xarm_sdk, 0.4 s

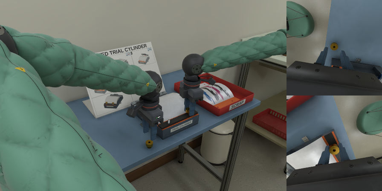R 663 -269 77, -1 0 -100, -96 29 1, 28. L 659 -48 68, 0 0 -100, 99 -10 0, 41. Base. Camera 150 355 597, 70 -52 -49, -60 -80 -2
right.set_servo_cartesian([662.9, -269.3, 76.9, 179.6, 0.0, -106.7])
right.set_gripper_position(219)
left.set_servo_cartesian([659.3, -47.6, 68.1, -180.0, 0.1, 84.1])
left.set_gripper_position(313)
base.move(0.0, 0.0, 0.0)

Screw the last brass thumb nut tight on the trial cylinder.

right.set_servo_cartesian([664.3, -268.8, 77.2, 179.6, 0.0, -97.2])
right.set_gripper_position(332)
left.set_servo_cartesian([659.6, -47.4, 68.0, -180.0, 0.1, 84.1])
